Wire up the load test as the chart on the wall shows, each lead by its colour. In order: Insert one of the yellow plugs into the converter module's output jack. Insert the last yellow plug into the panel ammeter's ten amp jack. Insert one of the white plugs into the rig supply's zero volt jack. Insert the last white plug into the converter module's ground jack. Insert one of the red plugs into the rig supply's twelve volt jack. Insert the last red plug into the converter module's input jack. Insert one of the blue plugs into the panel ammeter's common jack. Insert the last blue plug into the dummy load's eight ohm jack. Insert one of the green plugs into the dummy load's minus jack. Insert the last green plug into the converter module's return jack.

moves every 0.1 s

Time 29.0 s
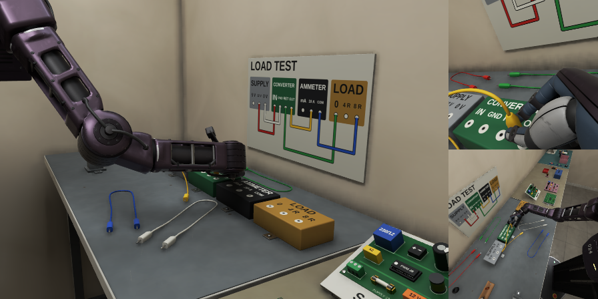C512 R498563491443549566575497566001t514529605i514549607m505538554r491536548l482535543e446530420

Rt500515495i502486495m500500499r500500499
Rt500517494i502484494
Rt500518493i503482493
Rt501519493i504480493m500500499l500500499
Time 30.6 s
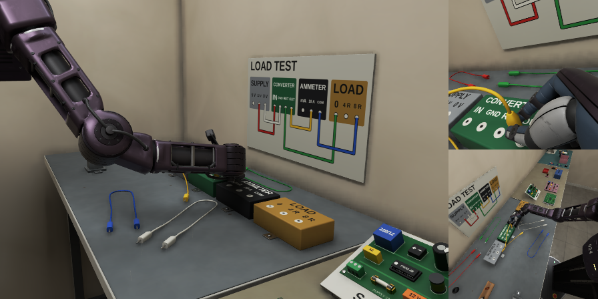C512 R498564491443549566575497566000t515531605i513550607m505538553r491536547l482535543e446530421

hold
R498501501t499514495i503483495
R498498501498500500500t500503499i501496499
R498496501495500497500t500498500i500501500
R498495501492500494500t501497500i499504500
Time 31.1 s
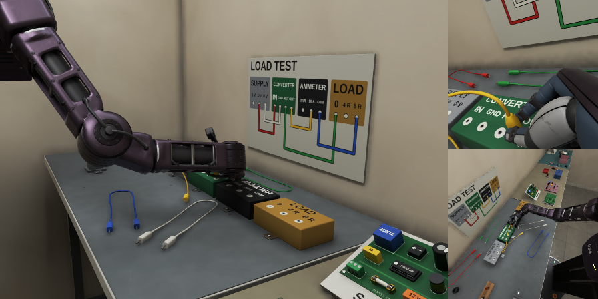C512 R497564491444551565575498566003t514528605i514549607m505538553r491536547l482535543e446530420

R498493501489499491500t500496499i498509499m500500501r500500501l500500501
R498492502487500489500t500496499i499508498m500499504l500499503
R498493502486500488500t499497499i500504497m500499506r500498505l501498503
R498494502485500487500t499501500i500500499m500500503r500499504l501499504
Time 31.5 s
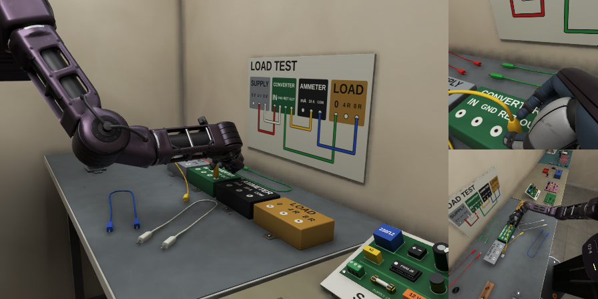C512 R497562491452569555574499567010t514524604i513556605m505537556r491535549l482534545e446529414

R498493502485500487500t499502500i500498500m500499503r500500502
R498494503485500487500m500499503r500500502l500500503
R497495504485500488500i500498500
R497495503485500488500
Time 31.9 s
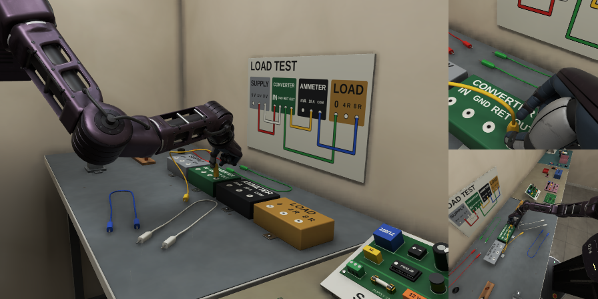C512 R497560491465584540574499567007t513525604i513554605m505536560r492535553l482533548e448526411

R497495503485500487500m500500502r500500502l500500501
R498496503485500487500i500499500m500501501
R498496504485500487500m500501501
R498496504486500488500m500501501r500499501l501500501
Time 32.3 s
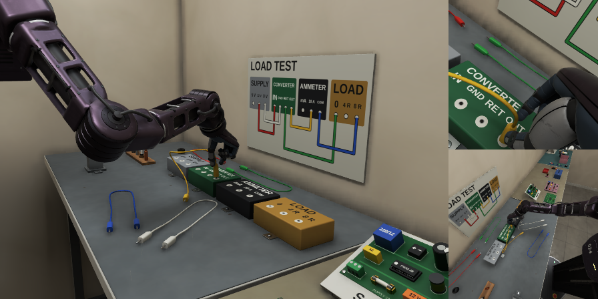C512 R497559492481596521574500567007t513525604i513553605m506536561r492534555l482533549e450525413

R498496504488500490500
R498497503490500491500
R498498502494500495500
hold
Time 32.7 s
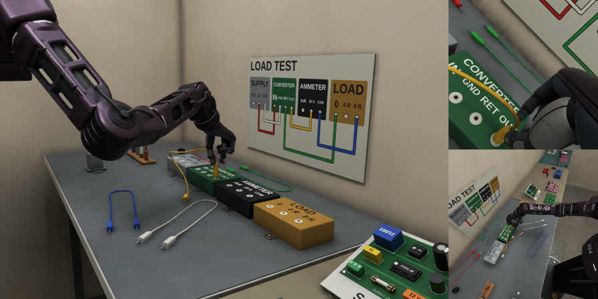C512 R497558493495600506574500567007t513525604i513553605m506537562r492533555l482533550e451525415

hold
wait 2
R498499500
R497499499t500505500i501495500
hold
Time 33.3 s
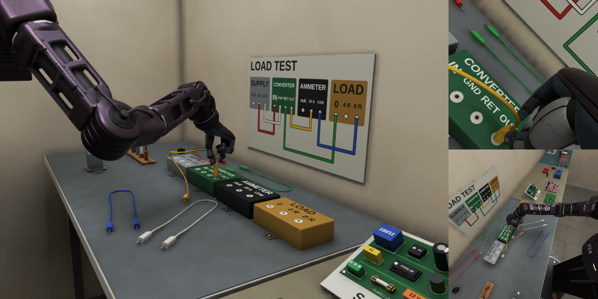C512 R497558492495600505574500567005t513526604i513552605m506537562r492533555l482533550e451525415

Ri501495500
Rt499504500i500495500
Rt499504500i500495500
Rt500504500i501495500
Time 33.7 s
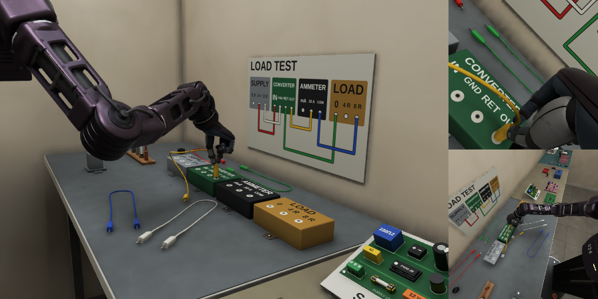C512 R497558492495600505574500567000t513531605i514547606m506537562r492533555l482533550e451525415

Rt500505500i501494499
Rt500506500i501494498
Rt500507499i501494498
R499502501t500507497i501492497
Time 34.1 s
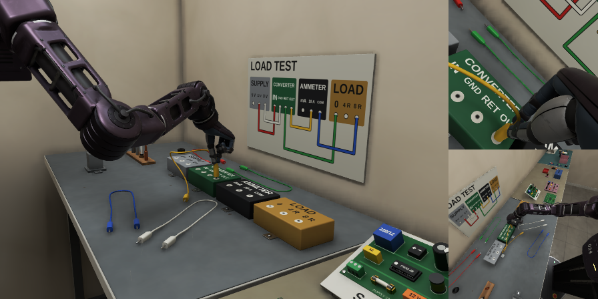C512 R497557492495600505574500567000t513534606i514546606m506537562r492533555l482533550e451525415

R500504501t501514494i503483493m500500498r500500498l500500498
R499505500t502522490i504475489m500500497
R499506500t502518493i504481492r500500497
R499508500t501512496i502487495m500500497l500500498
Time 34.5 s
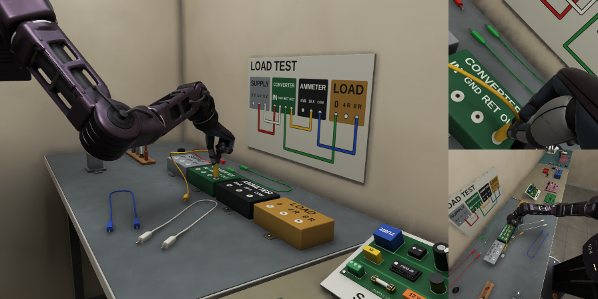C512 R497558492495600506574500567000t513532605i514544606m506537560r492533553l482533548e451525415

R499511501t501511496i502489496r500500498
R499512500r500501499
R499514500r500501499
R500515499
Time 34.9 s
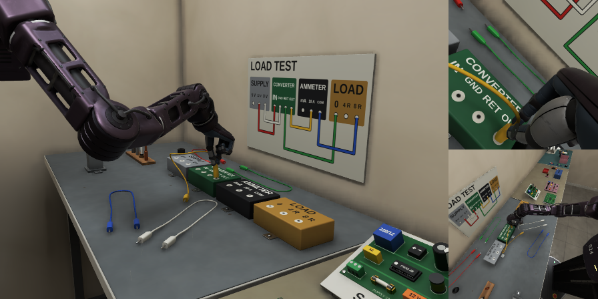C512 R497559492496600506574499567000t513532605i514544606m506537558r492534552l482533547e450526415

R499516500
R499514501
hold
hold
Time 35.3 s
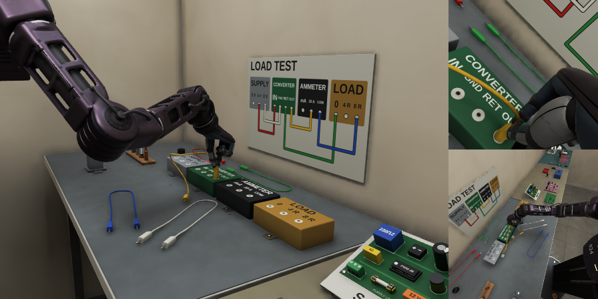C512 R497560492496600506574499567000t513532605i514544606m506537558r492534551l482533547e450526415

hold
R498508501t500507498i501495498m500500501r500500501l500500501
R498503501t500497499i500505500m500500503r500500502
R499499501t500490500i499512500m500500504r500499503l501499502
R499496501t500489500i499513500
